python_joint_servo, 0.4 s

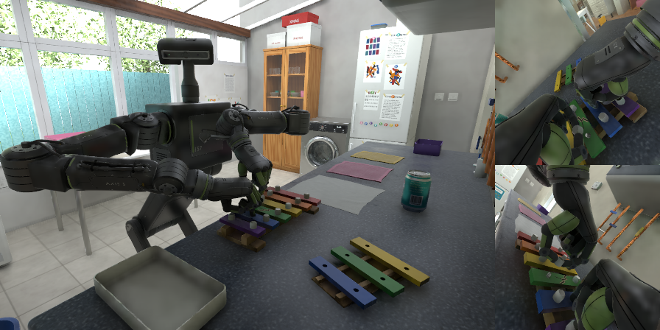R joints 64 78 -73 121 111 -22 -33, 444 -185 52, 29 40 -87, 51 70 49, 0, tips 21 44 80, 17 46 124, 6 44 75, -10 40 66, -22 39 60. L joints 91 -1 -85 106 51 -97 92, 406 -129 71, 8 -2 -100, -98 18 -8, 3, tips 17 -34 106, 19 -59 108, 7 -45 63, -10 -43 56, -22 -42 51. Torso joints 368. Base. Camera 813 -671 352, -60 75 -28, 79 62 0
right.servo_j([1.121, 1.362, -1.270, 2.107, 1.937, -0.390, -0.569])
right.gripper.move(0.000)
right.move_thumb(0.021, 0.044, 0.080)
right.move_index(0.017, 0.046, 0.124)
right.move_middle(0.006, 0.044, 0.075)
right.move_ring(-0.010, 0.040, 0.066)
right.move_little(-0.022, 0.039, 0.060)
left.servo_j([1.592, -0.014, -1.492, 1.844, 0.882, -1.693, 1.612])
left.gripper.move(0.003)
left.move_thumb(0.017, -0.034, 0.106)
left.move_index(0.019, -0.059, 0.108)
left.move_middle(0.007, -0.045, 0.063)
left.move_ring(-0.010, -0.043, 0.056)
left.move_little(-0.022, -0.042, 0.051)
torso.move(0.368)
base.move(0.000, 0.000, 0.000)

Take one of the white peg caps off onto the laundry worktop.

right.servo_j([1.106, 1.349, -1.293, 2.093, 1.912, -0.391, -0.570])
right.move_thumb(0.022, 0.044, 0.080)
right.move_index(0.019, 0.034, 0.119)
right.move_ring(-0.010, 0.040, 0.067)
right.move_little(-0.022, 0.039, 0.059)
left.servo_j([1.587, 0.013, -1.491, 1.792, 0.874, -1.643, 1.550])
left.gripper.move(0.000)
left.move_thumb(0.018, -0.040, 0.103)
left.move_index(0.020, -0.051, 0.104)
left.move_middle(0.007, -0.045, 0.062)
left.move_ring(-0.010, -0.043, 0.055)
left.move_little(-0.021, -0.041, 0.052)
